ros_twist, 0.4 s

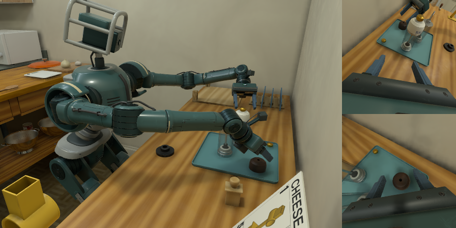R 696 -17 74, 46 54 -70, 75 -66 0, 75. L 599 297 120, 24 -78 -58, -95 -30 1, 73. Base. Camera 702 -816 528, -36 85 -39, 92 39 0

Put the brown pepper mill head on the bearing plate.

right_twist: {linear: {x: -0.003, y: 0.001, z: -0.028}, angular: {x: 0.00, y: 0.00, z: 0.00}}
right_gripper: {position: 0.075}
left_twist: {linear: {x: 0.000, y: 0.000, z: 0.000}, angular: {x: 0.00, y: 0.00, z: 0.00}}
left_gripper: {position: 0.073}
cmd_vel: {linear: {x: 0.000, y: 0.000}, angular: {z: 0.000}}
